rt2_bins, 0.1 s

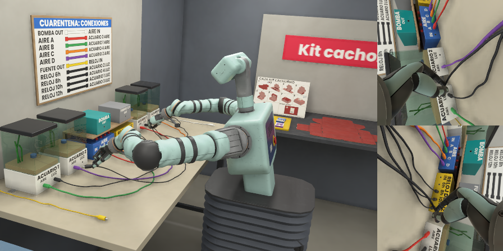R 622 -283 904, 46 -51 -72, 74 67 0, 0, tips 13 32 104, 14 47 105, 6 38 53. L 618 274 905, 46 52 -72, -75 66 0, 0, tips 13 -32 104, 14 -46 105, 6 -38 53. Base. Camera -127 1368 1501, 30 -91 -30, -94 -33 7

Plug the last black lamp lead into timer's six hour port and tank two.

0 131 134 127 128 129 142 255 128 128 128 128 128 128 128 128 128 131 121 126 128 127 114 255 128 128 128 128 128 128 128 128 128 128 128 128
